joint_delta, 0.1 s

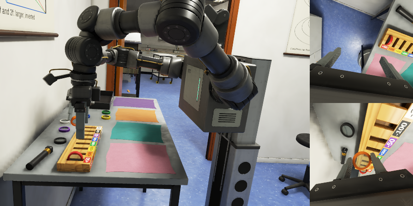R joints 96 17 -92 81 -65 10 47, 614 -29 113, 11 42 -90, -92 -29 -25, 51. L joints 129 32 -128 90 -75 33 141, 560 327 213, 0 0 -100, 0 -100 0, 110. Torso joints 687. Base. Camera 499 1008 464, -19 -95 -25, -98 18 9

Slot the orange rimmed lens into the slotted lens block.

R472480538494516497576496 B500500500
